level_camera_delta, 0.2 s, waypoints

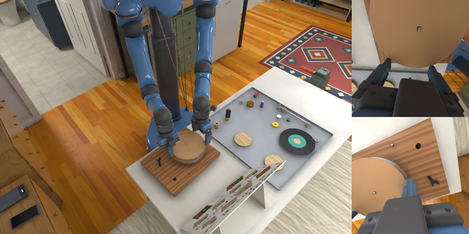R -86 998 692, 8 98 -16, -85 -2 -53, 0. L 66 999 794, 1 100 1, -54 -1 84, 94. Base. Camera 1109, -5 73 68, 100 6 0

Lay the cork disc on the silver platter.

R505507504502499498500 L494505497498499502500 B500500500
